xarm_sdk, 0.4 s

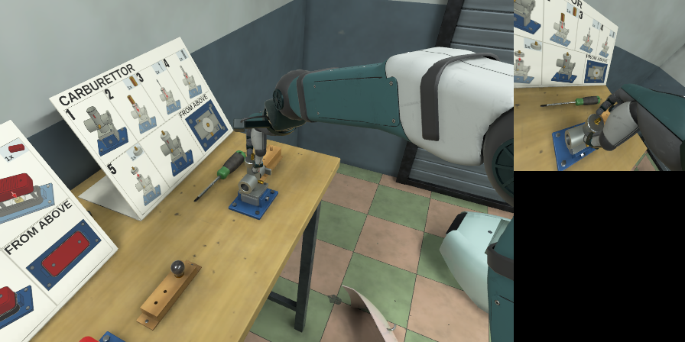R 642 129 121, 5 18 -98, 100 -4 4, 26, tips 15 18 124, 16 75 126, 7 45 64. Base. Camera 50 264 549, 77 -19 -60, -24 -97 -1
arm.set_servo_cartesian([641.6, 129.4, 120.9, 177.4, -10.4, 87.9])
arm.set_gripper_position(234)
arm.move_thumb(15.1, 18.5, 124.1)
arm.move_index(15.8, 74.7, 125.6)
arm.move_middle(6.8, 45.2, 63.7)
base.move(0.0, 0.0, 0.0)

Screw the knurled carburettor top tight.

arm.set_servo_cartesian([633.8, 122.6, 122.1, 179.8, -0.4, 99.9])
arm.set_gripper_position(275)
arm.move_thumb(15.1, 15.5, 124.1)
arm.move_index(14.8, 78.7, 125.6)
arm.move_middle(5.8, 43.5, 74.1)
